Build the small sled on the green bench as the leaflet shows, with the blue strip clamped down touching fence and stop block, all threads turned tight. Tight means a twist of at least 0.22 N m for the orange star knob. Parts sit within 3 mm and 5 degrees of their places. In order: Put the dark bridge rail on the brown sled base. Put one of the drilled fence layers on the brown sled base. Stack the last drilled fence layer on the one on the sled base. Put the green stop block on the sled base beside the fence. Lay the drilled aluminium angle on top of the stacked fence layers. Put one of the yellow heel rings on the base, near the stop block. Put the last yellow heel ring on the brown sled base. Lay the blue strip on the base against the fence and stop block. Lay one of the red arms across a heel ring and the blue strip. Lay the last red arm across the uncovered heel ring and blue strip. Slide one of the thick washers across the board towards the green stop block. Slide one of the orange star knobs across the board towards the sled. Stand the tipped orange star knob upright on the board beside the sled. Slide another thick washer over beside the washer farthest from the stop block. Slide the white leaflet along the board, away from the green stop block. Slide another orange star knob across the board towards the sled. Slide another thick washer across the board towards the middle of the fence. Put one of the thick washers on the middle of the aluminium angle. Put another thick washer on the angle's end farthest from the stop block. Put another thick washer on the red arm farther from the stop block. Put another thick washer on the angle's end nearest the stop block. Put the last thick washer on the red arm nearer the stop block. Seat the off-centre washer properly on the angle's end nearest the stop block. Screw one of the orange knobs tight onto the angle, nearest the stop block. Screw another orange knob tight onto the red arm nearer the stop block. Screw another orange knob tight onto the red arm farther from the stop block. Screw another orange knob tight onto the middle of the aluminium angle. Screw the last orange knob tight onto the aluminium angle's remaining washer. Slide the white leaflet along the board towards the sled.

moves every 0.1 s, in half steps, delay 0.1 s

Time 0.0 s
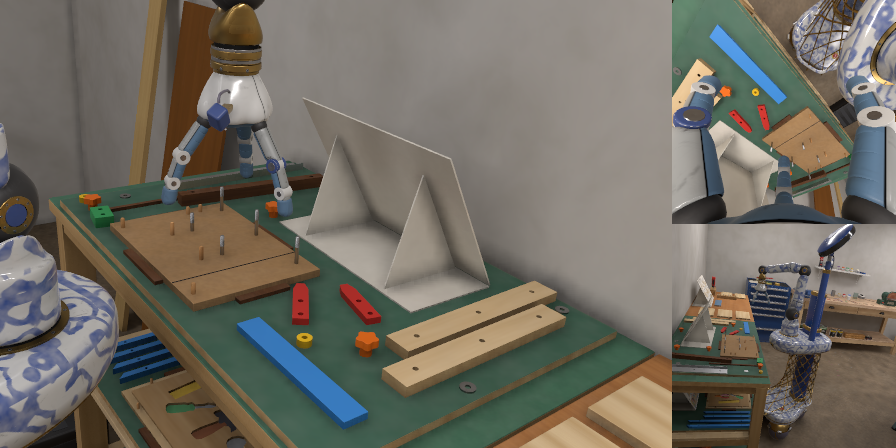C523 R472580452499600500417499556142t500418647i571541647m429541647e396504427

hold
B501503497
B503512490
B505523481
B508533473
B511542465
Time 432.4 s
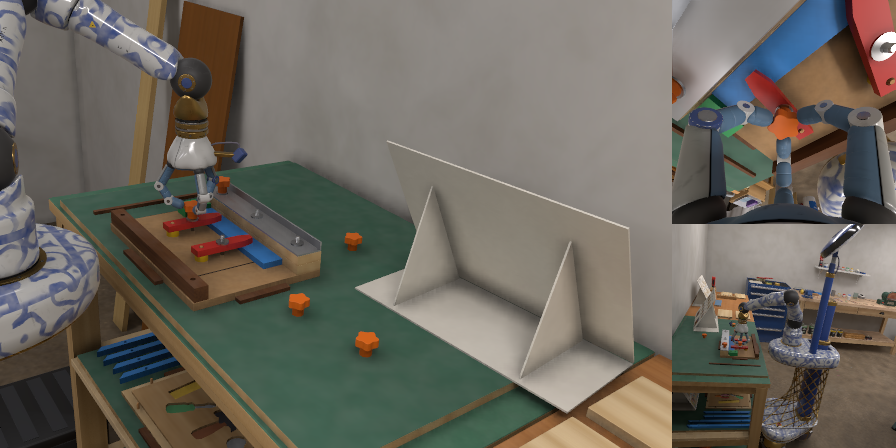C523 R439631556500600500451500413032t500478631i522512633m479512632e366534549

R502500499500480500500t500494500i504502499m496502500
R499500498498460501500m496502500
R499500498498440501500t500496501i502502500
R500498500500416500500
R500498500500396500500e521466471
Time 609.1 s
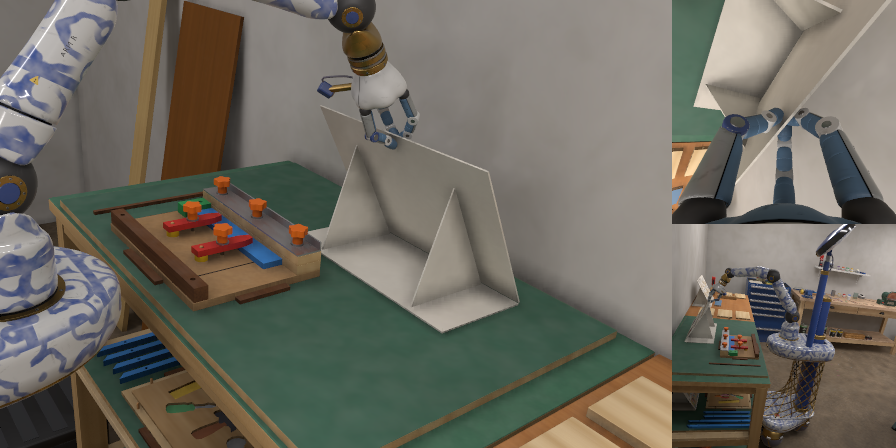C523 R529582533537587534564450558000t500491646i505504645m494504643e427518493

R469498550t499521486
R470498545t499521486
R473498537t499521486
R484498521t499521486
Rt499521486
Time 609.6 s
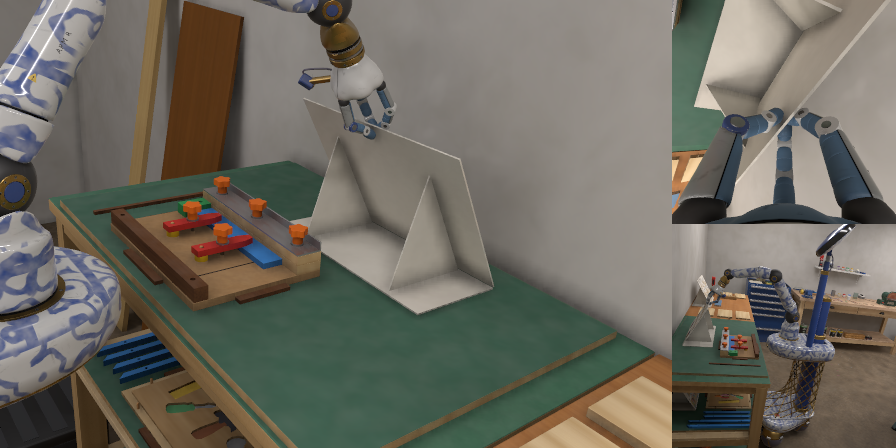C523 R521582545537587533564450558000t500491646i505504645m494504643e422517497

R500498500t499521486
Rt499521486i485480484
Rt499516490i486488489m515491489
Rt500506497i496494497m505497497
Rt500499500i501500500m499500500
Rt500499500i501501500m499501500
Rt500499500i502501500m499501500
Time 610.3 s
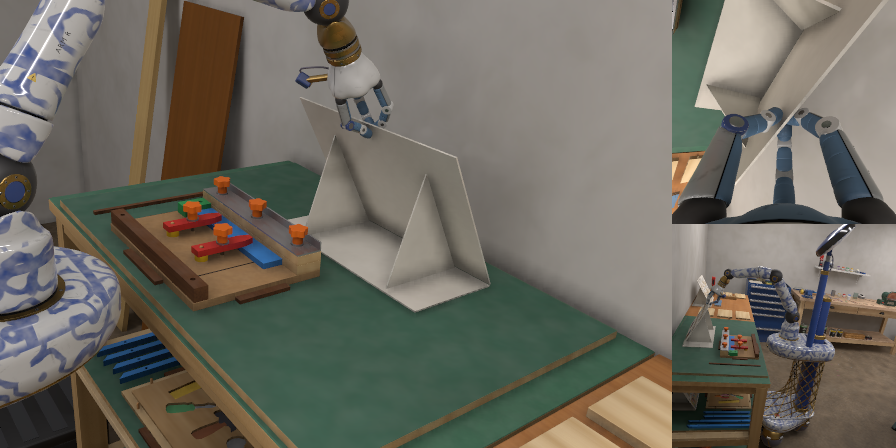C523 R520582546537587534564450558002t500490646i505505646m493505644e421517497

Rt500499499m499501499
Rt500495499i506503500m495503500
Rt500488499i512506500m489506501
Rt500488500m490505503
Rt500491500i509504501
R499496498t500497501i505502501m496502502
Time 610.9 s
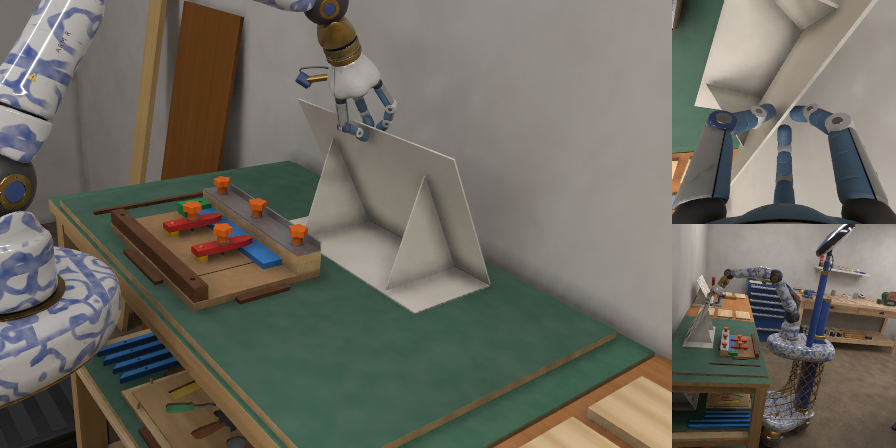C523 R520582546537587534564450558024t500478646i515510646m484510645e421516497

R491480493i504501501m496502501
R482462485
R471454479
R461456474
R441468466
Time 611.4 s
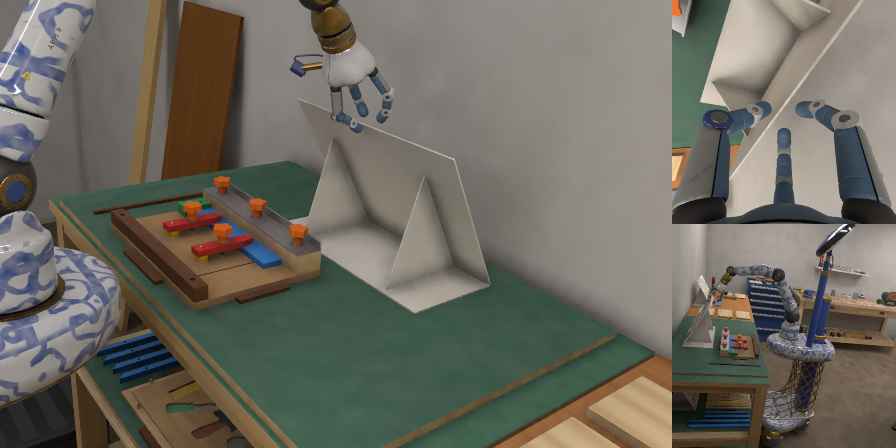C523 R517575543537586534564450558034t500475647i521512647m479513647e417513493

R420482461t500498500i502502500m498501500
R407498462494498507500t500492500i507504500m493504500
R406512464486494514500t500487500i512507500m489506500
R409524467479492518500t500483500i515509500m485508500
R410530469474490522500t500484500i515509500m485508500
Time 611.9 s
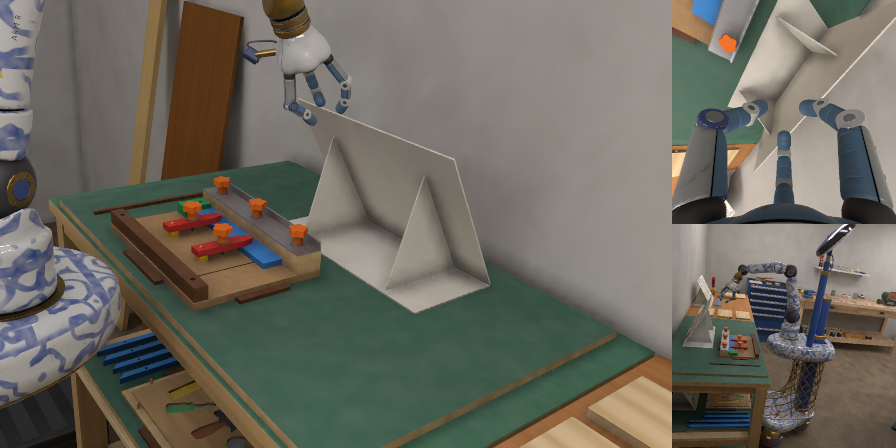C523 R496572533534589531565454561047t500468647i527515647m473516647e403505477

R408532470471488526500
R408534470472488527500
R411534471474490529500
R415534471474490527500
R432526478479490523500
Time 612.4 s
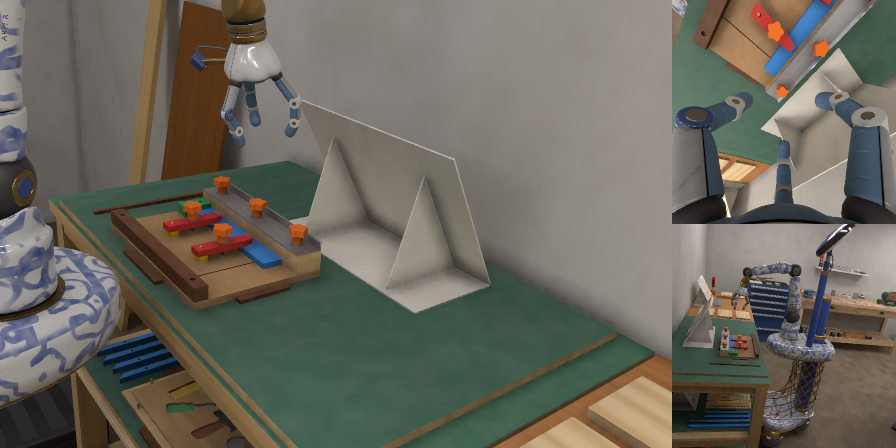C523 R474580525515598513565480574079t500452647i541524647m459523647e399503469

R451518484485494516500
R473510491
R490504497498498505500
hold
hold
